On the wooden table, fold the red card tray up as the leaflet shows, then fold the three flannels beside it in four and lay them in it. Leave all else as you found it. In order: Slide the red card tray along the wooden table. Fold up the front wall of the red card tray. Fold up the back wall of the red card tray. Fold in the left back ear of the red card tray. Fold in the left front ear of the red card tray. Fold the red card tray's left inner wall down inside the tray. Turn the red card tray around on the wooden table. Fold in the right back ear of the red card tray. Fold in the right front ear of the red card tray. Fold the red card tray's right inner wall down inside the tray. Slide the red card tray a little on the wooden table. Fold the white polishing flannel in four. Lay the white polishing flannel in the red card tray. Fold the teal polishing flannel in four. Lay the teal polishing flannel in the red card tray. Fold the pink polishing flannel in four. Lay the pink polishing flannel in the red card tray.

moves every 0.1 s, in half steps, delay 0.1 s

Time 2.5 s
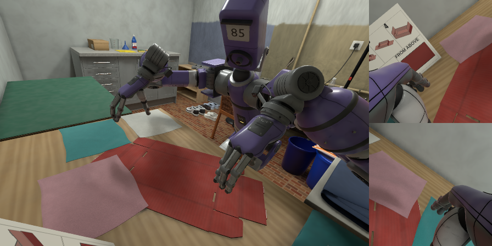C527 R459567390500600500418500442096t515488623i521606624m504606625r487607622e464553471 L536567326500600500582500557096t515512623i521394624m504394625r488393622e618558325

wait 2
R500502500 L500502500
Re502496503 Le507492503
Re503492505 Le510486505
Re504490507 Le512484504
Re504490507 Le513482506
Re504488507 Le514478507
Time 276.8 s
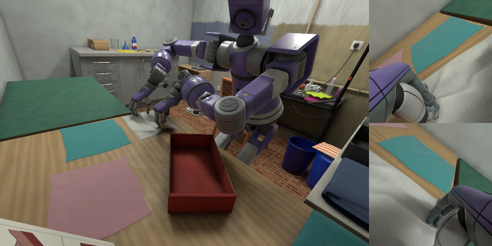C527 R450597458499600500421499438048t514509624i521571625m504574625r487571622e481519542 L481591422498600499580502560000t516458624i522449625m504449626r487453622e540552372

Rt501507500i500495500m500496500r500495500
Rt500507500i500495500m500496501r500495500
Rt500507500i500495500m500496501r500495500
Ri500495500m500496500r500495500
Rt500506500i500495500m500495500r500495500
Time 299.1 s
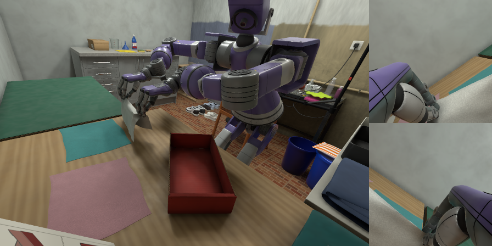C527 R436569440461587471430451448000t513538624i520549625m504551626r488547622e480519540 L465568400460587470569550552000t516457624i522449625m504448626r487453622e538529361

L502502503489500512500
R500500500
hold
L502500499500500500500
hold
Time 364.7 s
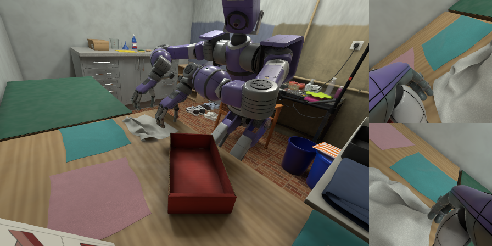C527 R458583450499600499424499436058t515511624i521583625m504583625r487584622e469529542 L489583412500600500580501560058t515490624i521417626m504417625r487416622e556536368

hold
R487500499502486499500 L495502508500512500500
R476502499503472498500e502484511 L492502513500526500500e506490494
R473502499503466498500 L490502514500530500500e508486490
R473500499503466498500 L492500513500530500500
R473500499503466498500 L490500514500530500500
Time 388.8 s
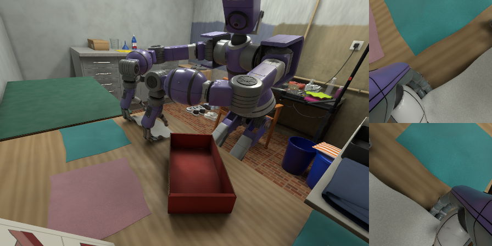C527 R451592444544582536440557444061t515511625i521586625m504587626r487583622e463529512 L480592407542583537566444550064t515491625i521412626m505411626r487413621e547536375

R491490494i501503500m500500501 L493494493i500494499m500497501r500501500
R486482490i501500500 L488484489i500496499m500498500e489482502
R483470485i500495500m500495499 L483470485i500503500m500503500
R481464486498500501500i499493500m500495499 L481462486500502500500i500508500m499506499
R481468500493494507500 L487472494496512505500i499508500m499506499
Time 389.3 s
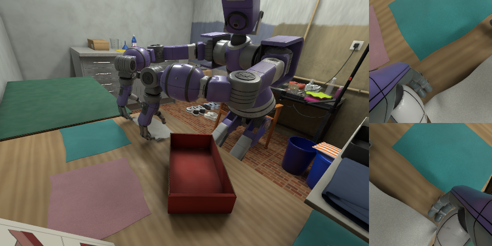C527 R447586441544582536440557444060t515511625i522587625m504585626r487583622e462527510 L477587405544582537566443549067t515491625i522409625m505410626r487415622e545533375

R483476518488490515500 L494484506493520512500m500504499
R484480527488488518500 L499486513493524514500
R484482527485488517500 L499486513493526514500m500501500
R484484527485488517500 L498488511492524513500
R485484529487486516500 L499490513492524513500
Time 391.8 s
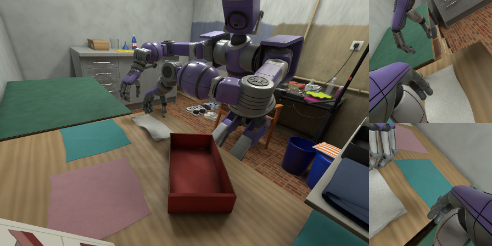C527 R438578464500600500455500411057t515511625i521583625m504583626r487583622e476523556 L475580427503600498580496440061t515491625i521415625m504415625r487415622e553534370

L496512519505530504500
L498512518504526502500
R500500500 L499506513501516502500
hold
hold
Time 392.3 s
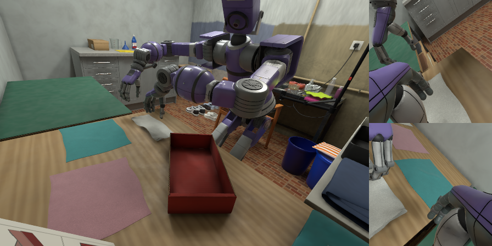C527 R438577465500600500455500411057t515511625i521583625m504583626r487583622e475523556 L474582432500600500565500424061t515491625i521415625m504415625r487415622e551537372

hold
L492516495
L486530493500502500500
L483536492
L481534493
L481534493500502500500
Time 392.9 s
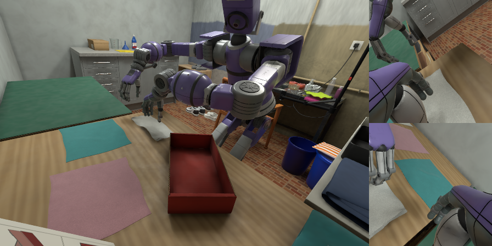C527 R438577464500600500455500411057t515511625i521583625m504583626r487583622e475523556 L472588430500600500564500423061t515491625i521415625m504415625r487415622e550540374

L484534494
L491526497
L496520498
L500516500
L500514500
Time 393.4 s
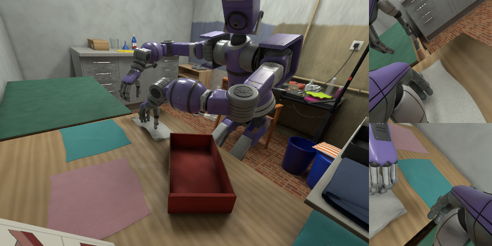C527 R438577464500600500455500411057t515511625i521583625m504583626r487583622e475523556 L468595429500600500563500423061t515491625i521415625m504415625r487415622e548544377

L500508500
hold
hold
Lt500495500i500505500m500505500r500505500
hold
Li500505500m500505500r500505500
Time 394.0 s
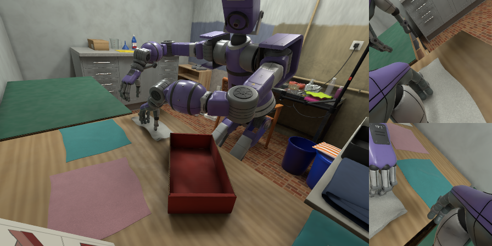C527 R438577464500600500455500411057t515511625i521583625m504583626r487583622e475523556 L468597429500600500563500422060t515491625i521416625m504416625r487416622e548545377

Lt500496500i500505500m500505500r500505500
Lt500496500i500505500m500505500r500505500
Lt500496500m500505500r500505500
Lt500495500i500504500m500505500r500505500
Li500504500m500505500r500505500
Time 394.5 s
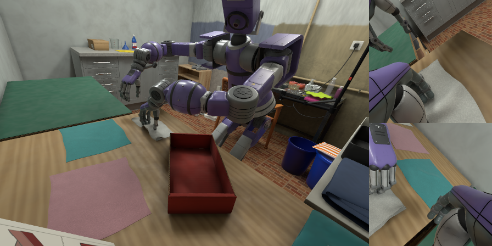C527 R438577465500600500455500411057t515511625i521583625m504583626r487583622e475523556 L468597429500600500563500423048t515487625i521424625m504424625r487424622e548545377

Lt500495500i501504500m500505500r500505500
Lt500495500i501504500m500505500r500505500
Lt500494500i500504500m500505500r500505500
Lt500494500i500504500m500505500r500505500
Lt500494499i500504500m500505500r500505500
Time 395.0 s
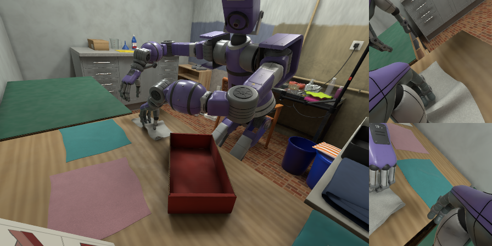C527 R438577464500600500455500411057t515511625i521583625m504583626r487583622e475523556 L468597429500600500563500423037t515482625i521429625m504431625r487432622e548545377

Lt500494499i500504500m500505500r500505500
Lt500494500i500504500m500505500r500505500
Li500504500m500505500r500505500
Lt500496500i500504500m500505500r500505500
L502504499t500494500i500504500m500505500r500505500
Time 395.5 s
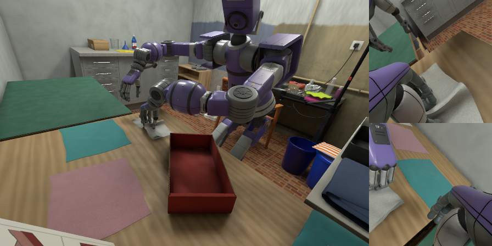C527 R438577465500600500455500411057t515511625i521583625m504583626r487583622e475523556 L468597429500600500563500423024t515476625i521435625m504438625r487439622e548545377

Lt500493500i500504500m500505500r500505500
Li500504500m500505500r500506500
Lt501493500i500505500m500505500r500506500
Lt501492499i500505500m500505500r500506500
Lt501492499i500505500m500505500r500506500
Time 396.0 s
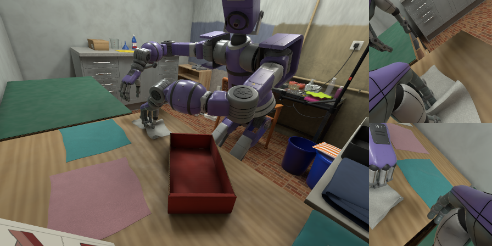C527 R438577464500600500455500411057t515511625i521583625m504583626r487583622e475523556 L468597429500600500563500423013t514471625i521441625m504445626r487448622e548545377

Lt500492499i500505500m500506500
Lt500493500i500505500m500506500
Li500506500m500501500
Lt500498499i500506499m500500499
Lt500495498m500502498
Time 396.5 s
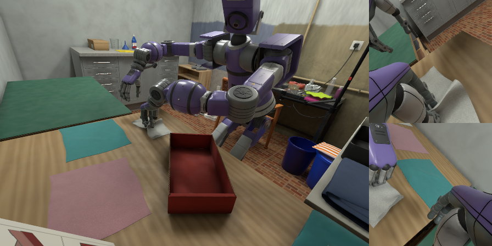C527 R438577465500600500455500411057t515511625i521583625m504583626r487583622e475523556 L468596429499600500563501422003t515466626i521446626m504450627r487453622e548545377

Lt501486496i499507497m500506498
Lt502478493i499510496m501508497
Lt502473490i499512494m501509496
hold
hold
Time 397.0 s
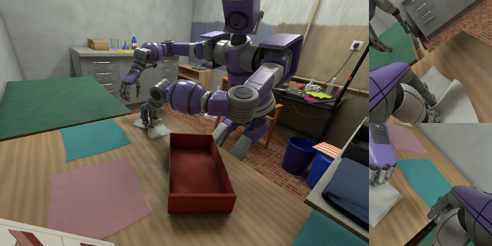C527 R438577464500600500455500411057t515511625i521583625m504583626r487583622e475523556 L468597429500600500563500423000t516464625i523448625m503450626r487453622e548545377

Lt502475491i497512495
hold
hold
hold
hold
L500498500e499492498
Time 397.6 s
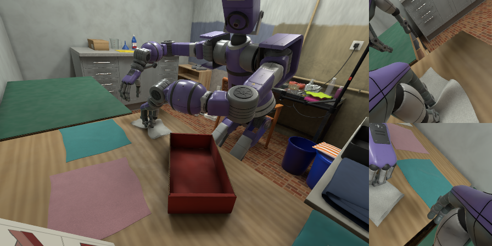C527 R438577465500600500455500411057t515511625i521583625m504583626r487583622e475523556 L468597429500600500563500423000t515463625i519447626m503450626r487453622e548545377

L500490500e499488496
L500484500
L502482499
L500480500
L500478500
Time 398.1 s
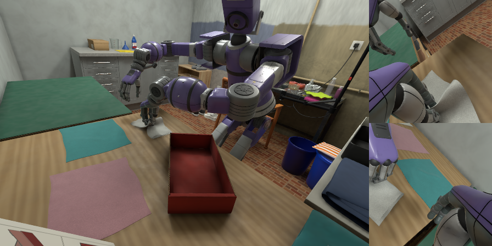C527 R438577464500600500455500411057t515511625i521583625m504583626r487583622e475523556 L469593429500600500563500422000t515463625i519447626m503450626r487453622e548542376

L505468497500502500500
L510456493500506500500
L511452495500506500500
L511452495500506500500
L511452495499506498500
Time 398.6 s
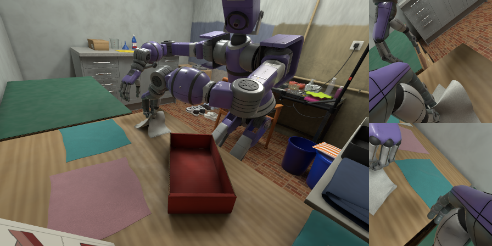C527 R438577464500600500455500411057t515511625i521583625m504583626r487583622e475523556 L470582428499600500560500420000t515463625i519447626m503450626r487453622e549538374

L513454491499508498500e502470489
L533458485503516501500
L551464476506524501500
L561466472506526501500
L561468472503528501500
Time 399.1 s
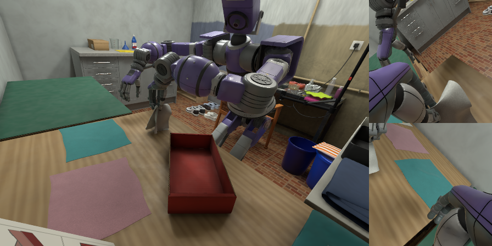C527 R438577464500600500455500411057t515511625i521583625m504583626r487583622e475523556 L479571424499600502548502412000t515463625i519447626m503450626r487453622e553533369

L561468472503528501500
L561470472504528499500
L562484474504524499500
L563498476504522499500e546500479
L563506476504522499500
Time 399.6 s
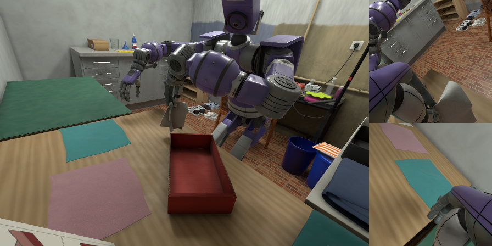C527 R438577464500600500455500411057t515511625i521583625m504583626r487583622e476523556 L496564417498600506525506403000t515463625i519447626m503450626r487453622e565532363

L562506474502522499500
L564506473502520499500
L558506476503518498500
L536504486502512499500
L511500495
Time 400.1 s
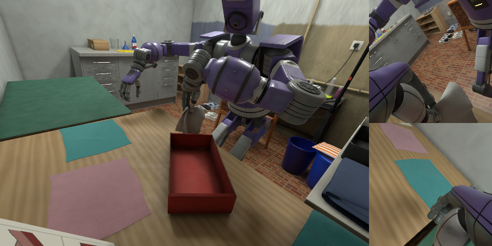C527 R438577464500600500455500411057t515511625i521583625m504583626r487583622e475523556 L513565410499600508508508401000t515463625i519447626m503450626r487453622e578533358

hold
hold
hold
hold
hold
